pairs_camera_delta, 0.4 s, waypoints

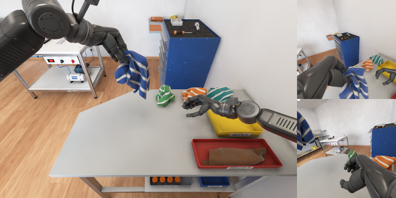R 176 52 598, -77 48 42, -17 -79 59, 32, tips 15 23 124, 21 70 125, 4 70 125, -13 71 121, -28 73 109. L -72 -138 441, 54 60 59, -17 77 -62, 0, tips 12 -39 125, 20 -50 125, 3 -51 127, -13 -47 122, -28 -49 109. Base. Head 0 40. Camera 573, 0 -73 -69

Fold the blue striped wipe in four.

R: position x=-3 y=-5 z=-5 rotation rx=-1.1 ry=-2.1 rz=+2.2 grip=+4 thumb thumb_x=+0 thumb_y=-2 thumb_z=+0 index index_x=+0 index_y=+2 index_z=+0 middle middle_x=+0 middle_y=+2 middle_z=+0 ring ring_x=+0 ring_y=+2 ring_z=+0 little little_x=+0 little_y=+2 little_z=+0 | L: position x=+1 y=-3 z=+0 rotation rx=-0.1 ry=+1.8 rz=+1.7 thumb thumb_x=+5 thumb_y=-25 thumb_z=-10 index index_x=+0 index_y=+14 index_z=-6 middle middle_x=+2 middle_y=+10 middle_z=-5 ring ring_x=+0 ring_y=+0 ring_z=+0 little little_x=+0 little_y=+0 little_z=+0 | base forward=+0 left=+0 turn_left=+0.0 | head pan=+0.0 tilt=-0.3
